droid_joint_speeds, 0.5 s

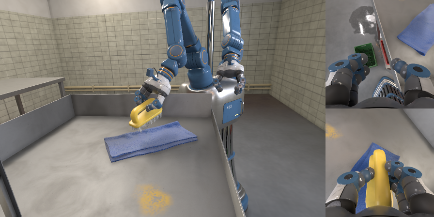R joints 70 13 19 117 77 -38 17, 248 -653 1070, -1 -70 -72, -97 -18 18, 14, tips 0 -20 114, 16 18 117, -16 16 116. L joints -73 53 -23 100 43 9 51, 362 -328 1094, 35 -54 -77, -84 -55 0, 42, tips 0 33 116, 15 -32 117, -15 -32 118. Torso joints 253. Camera 812 -989 1275, -77 56 -32, 60 80 -4

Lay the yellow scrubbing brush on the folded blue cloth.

[-0.03, 0.12, -0.01, 0.10, -0.45, -0.20, 0.47, 1.00, 0.000, 0.000, 0.000, 0.000, 0.000, 0.000, 0.000, 0.000, 0.000, 0.00, 0.00, 0.00, 0.00, 0.00, 0.00, 0.00, 0.63, 0.000, 0.000, 0.000, 0.000, 0.000, 0.000, 0.000, 0.000, 0.000, 0.000]
